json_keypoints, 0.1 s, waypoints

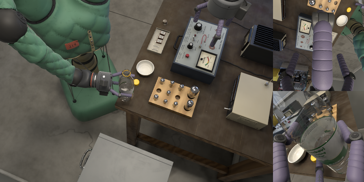R 515 125 917, 50 86 -7, 87 -50 4, 81. L 584 360 1245, 0 0 -100, 0 -100 0, 102. Camera 924 -60 1817, -38 19 -90, 40 92 3
{"right": {"points": [455.0, 21.9, 924.9, 471.2, 150.8, 914.7, 559.0, 100.2, 918.7]}, "left": {"points": [584.1, 360.1, 1365.3, 583.9, 298.9, 1245.4, 583.8, 420.9, 1245.2]}}

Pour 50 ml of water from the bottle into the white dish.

{"right": {"points": [455.5, 27.4, 947.5, 477.5, 152.6, 927.8, 556.0, 107.6, 946.4]}, "left": {"points": [583.7, 360.4, 1365.2, 583.6, 299.3, 1245.2, 583.5, 421.3, 1245.1]}}
